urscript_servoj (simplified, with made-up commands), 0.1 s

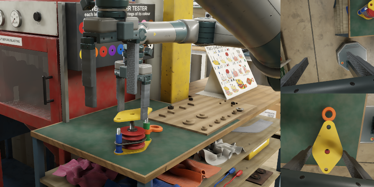R joints 92 3 -90 84 -89 90 0, 592 103 127, 1 0 -100, -99 16 -1, 99. L joints -10 116 24 125 118 -85 42, 409 419 282, 0 0 -100, 0 -100 0, 128. Torso joints 730. Base. Camera -68 985 474, 56 -79 -25, -81 -58 2
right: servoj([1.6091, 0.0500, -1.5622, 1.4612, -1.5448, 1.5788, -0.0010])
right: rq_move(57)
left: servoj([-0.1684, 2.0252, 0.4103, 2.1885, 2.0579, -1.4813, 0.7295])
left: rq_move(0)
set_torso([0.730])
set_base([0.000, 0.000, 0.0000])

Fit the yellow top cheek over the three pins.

right: servoj([1.5895, 0.0469, -1.5768, 1.4598, -1.5628, 1.5638, 0.0007])
right: rq_move(75)
left: servoj([-0.1679, 2.0250, 0.4103, 2.1895, 2.0579, -1.4813, 0.7301])
set_base([0.000, 0.000, 0.0001])
